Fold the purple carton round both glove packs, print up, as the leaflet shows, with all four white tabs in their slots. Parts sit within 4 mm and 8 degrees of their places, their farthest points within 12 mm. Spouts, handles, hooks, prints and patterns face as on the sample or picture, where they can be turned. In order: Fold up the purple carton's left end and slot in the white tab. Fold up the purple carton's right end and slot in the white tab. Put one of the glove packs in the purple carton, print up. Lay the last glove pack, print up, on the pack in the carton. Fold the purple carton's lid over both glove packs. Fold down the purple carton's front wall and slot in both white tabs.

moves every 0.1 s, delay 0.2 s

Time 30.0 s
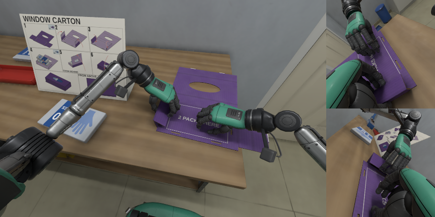C551 R533614316466593517417462541025t515528624i521567626m504567625r488568622l473570609e604586224 L498611332499600500404499528032t515480624i521433625m504431626r488436621l472435609e421585285 E512545

Rt500480501 L500501501500503500500t500478495i499511497m500510497
L499500501499504499500i500511497m500510497
L499500501499504499500t500478494i500512496m501511496r500501500
Lt500477494i500513496m501511496
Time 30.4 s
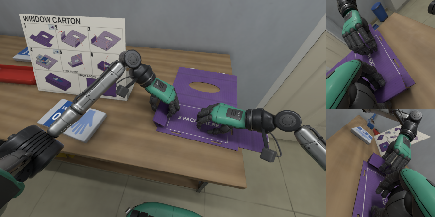C552 R533615316466593517417462541025t515528624i521567626m504567625r488568622l473570609e604586224 L498612332499600501405498531030t516478624i520434625m504432626r488438621l472437609e421585286 E512545

L500499501500502499500
Rt500480502 Lt499477494i500515496m501512496r500501500
L499498501t499476493i500515495m501512495
L497498501
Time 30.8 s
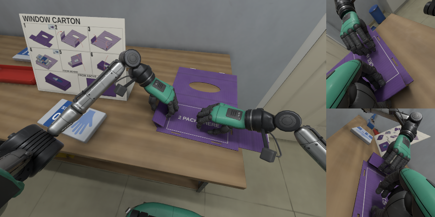C552 R533615316466593517417462541025t515528624i521567626m504567625r488568622l473570609e604586224 L497612332499600500406499534028t517476624i521434625m504432626r488439621l472438609e421585286 E512545

L496498502t499475492i499517494m500513494r500502500
L496499502t501479493i499514496m500508498l500503500
Lt501487496i500510497m500505500l500504500
L499500502500500502500i500511497m500506499r500501500
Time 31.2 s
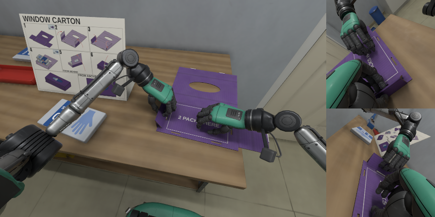C552 R533615316466593517417462541025t515528624i521567626m504567625r488568622l473570609e604586224 L496612333500600500406500535009t515466622i520442623m504441622r488441621l472438609e420585285 E512545

Rt500480502 L501502501501500504500t501484494i500512496m500507498r500502500
L504503500502500506500t502480492i499513495m500507497
L506504500502500507500t502478491i499514494m500507497r500502499
L506505500502500506500t502475490i499516494m500510497r500502499l500502500
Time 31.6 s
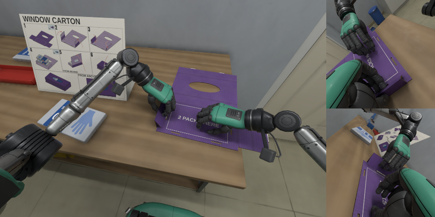C551 R533615316466593517417462541025t515528624i521567626m504567625r488568622l473570609e604586224 L496612333498600501406497535009t515466623i521443624m504442624r488443621l472442609e420584286 E512545

L506505500501500505500t502474489l500504500
Lt502472489i499514495
hold
Rt501481502 Lt503470487i500511495
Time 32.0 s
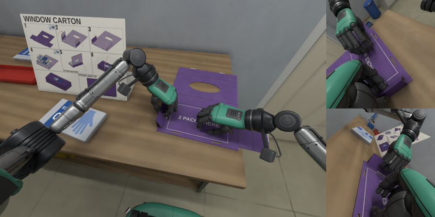C551 R533615316466593517417462541025t515527624i521567626m504567625r488568622l473570609e605586224 L498612333490599504407490534009t515469623i521446624m504445623r488445620l472444609e423583288 E512545

hold
hold
L503506500500500501500
L503506500500500502500
L504507500501501504500
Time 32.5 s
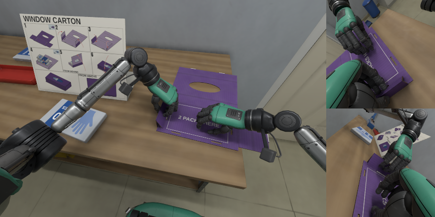C551 R533615316466593517417462541025t515527624i521567626m504567625r488568622l473570609e604586224 L498612333490599504407489534009t516469624i521446624m504445623r488445620l472445609e423583288 E512545

L505508500501501505500
Rt502481502 L505508499501500505500
L505509500
L504508500500500502500t501470488i499510496m501507497
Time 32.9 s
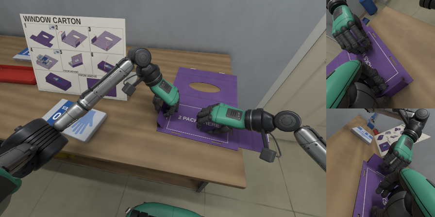C551 R533615316466593517417462541025t515527624i521567626m504567625r488568622l473570609e604586225 L498612333485599506407484534009t516470624i521446623m504446623r488445620l472445609e424583289 E512545

L503508500t503468487i499512495m501505498
hold
hold
R500503500 L502506500
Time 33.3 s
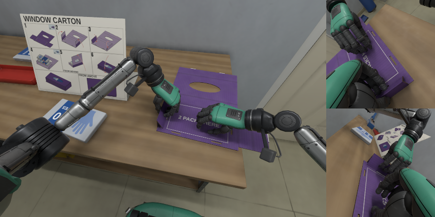C551 R533615316466593517417462541025t515527624i521567626m504567625r488568622l473570609e604586224 L499612333484598507407482534009t517471624i522447623m504446623r488445620l472445609e424583290 E512545

R502493500 L501505500
R508479499502502503500 L500503501
R516469495504505506500t501491501 L499502501
R523474487506508509500t499510500 L495502500
R529487482507511510500t499515499 L489502498m500508497
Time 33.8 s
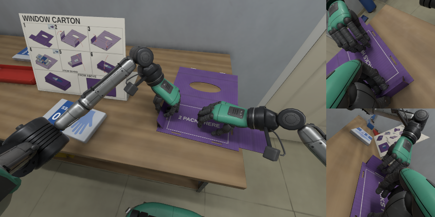C552 R536607315464591520420459543043t517510626i521567626m504567625r488568622l473570609e607583221 L498611332484599506408483534009t517469624i523446624m504445624r488445620l472445609e424582289 E512545

R532496480508512511500t499514498 L480502496500499501500t502471488i497515493m500509496
R532498480509512512500 L472502494500498501500
R532500480509512512500 L466502494500498501500
R531500481508512511500 L465502494500498501500
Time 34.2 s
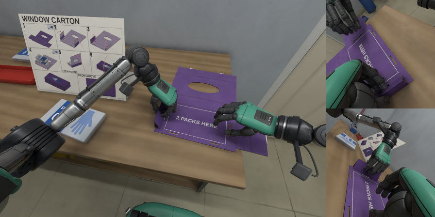C552 R546603309456583534433444549028t516524625i521567626m504567625r488568622l473570609e608579200 L493611331484599506407483533009t516468624i521445624m504444624r488445620l472445609e418582286 E512545

R525500485506510508500 L465502494500498501500
R518501490504507505500 L466502494500498501500
R509501495 L467501494500498502500
R503501498500501501500 L469501494499498502500
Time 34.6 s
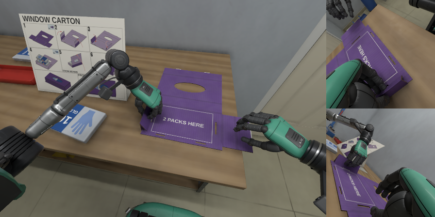C552 R557602303451572550449430551026t516526624i521567626m504567625r488568622l473570609e597583185 L480612329484599506406483530009t516468624i519445624m503444624r488445620l472445609e407581280 E512545

L476501495
L484501497500499501500t501481494i500510496m501506497
L492501499t500493498i500504499m500502499
L496499500t500501500i500499500m500499500r500499500l500499500
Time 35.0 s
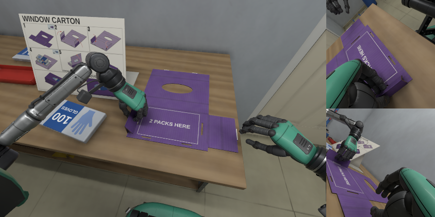C552 R559602302451571551451429551026t516526624i521567626m504567625r488568622l473570609e597583183 L469612327484599505406483529009t516468624i519445624m503444624r488445620l472445609e399578275 E512545

L499494500i500499500m500498500r500498500l500498500
L500488500t500501500i500498500m500497501r500497500l500497500
L501478500t500502500i500498500m500497501r500497500l500497500
L504471499499499498500t500503500i500497500m500497500r500497500l500497500
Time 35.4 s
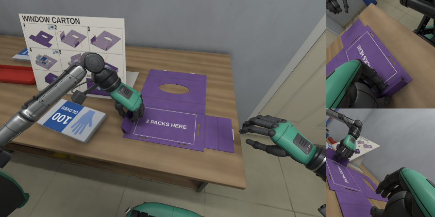C552 R559602302451571551451429551026t516526624i521567626m504567625r488568622l473570609e597583183 L467610326483598505406482528012t516471624i519443625m503443624r488443620l472444609e399577275 E512545

L517475493498495490500t500504500i500493500m500493500r500493501l499491500
L532485485497490482500t500502500i501493500m500493500r500493501l499489500
R500500500 L541493480496487477500i501494501r500494501l500492500
L542498480496487476500i501497501r500497501l501496500
